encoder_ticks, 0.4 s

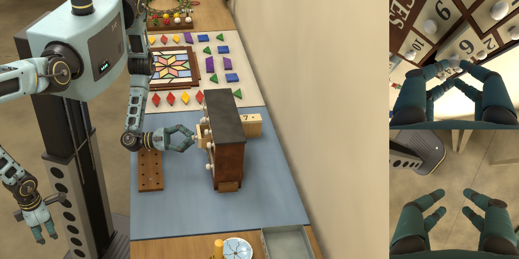R joints 20 117 -105 132 14 -13 114, 85 -422 138, 7 7 -99, 72 -70 0, 30, tips 18 -23 131, 19 23 131, -19 23 131, -19 -23 131. L joints -1 17 -78 75 -96 -96 -13, 336 102 150, 96 22 19, -28 65 70, 14, tips 18 15 130, 19 -15 130, -19 -4 126, -19 6 127. Torso joints 897. Base. Camera 775 -1052 1215, -26 72 -64, 94 34 0
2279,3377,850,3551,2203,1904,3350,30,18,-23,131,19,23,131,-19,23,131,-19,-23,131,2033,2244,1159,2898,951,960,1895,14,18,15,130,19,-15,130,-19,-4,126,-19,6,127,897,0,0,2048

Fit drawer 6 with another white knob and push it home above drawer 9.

2278,3377,851,3551,2204,1904,3350,30,18,-23,131,19,23,131,-19,23,131,-19,-23,131,2069,2268,1189,2900,983,1010,1910,0,18,3,125,19,4,121,-19,7,120,-19,-6,120,897,0,0,2048
